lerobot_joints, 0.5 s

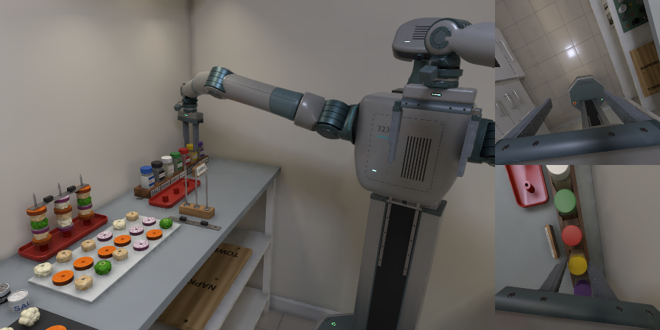R joints 131 66 82 55 -120 -76 -116, 46 -951 109, 0 0 -100, -5 -100 0, 51. L joints 116 29 -71 129 -52 99 -73, 349 94 329, 0 0 -100, 0 -100 0, 128. Torso joints 704. Base. Camera 1161 207 563, -76 -56 -32, -60 80 2
{"right_j1.pos": 130.5, "right_j2.pos": 66.0, "right_j3.pos": 82.0, "right_j4.pos": 55.3, "right_j5.pos": -120.2, "right_j6.pos": -75.7, "right_j7.pos": -115.9, "right_grip.pos": 40, "left_j1.pos": 115.7, "left_j2.pos": 29.0, "left_j3.pos": -70.6, "left_j4.pos": 128.7, "left_j5.pos": -52.1, "left_j6.pos": 98.6, "left_j7.pos": -73.3, "left_grip.pos": 100, "t1.pos": 703.8, "forward.pos": 0.0, "left.pos": 0.0, "turn_left.pos": 0.0}

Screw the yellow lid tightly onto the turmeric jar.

{"right_j1.pos": 130.4, "right_j2.pos": 66.1, "right_j3.pos": 82.1, "right_j4.pos": 55.2, "right_j5.pos": -120.3, "right_j6.pos": -75.7, "right_j7.pos": -117.0, "right_grip.pos": 30, "left_j1.pos": 115.7, "left_j2.pos": 29.0, "left_j3.pos": -70.6, "left_j4.pos": 128.7, "left_j5.pos": -52.1, "left_j6.pos": 98.6, "left_j7.pos": -73.3, "left_grip.pos": 100, "t1.pos": 703.8, "forward.pos": 0.0, "left.pos": 0.0, "turn_left.pos": 0.0}
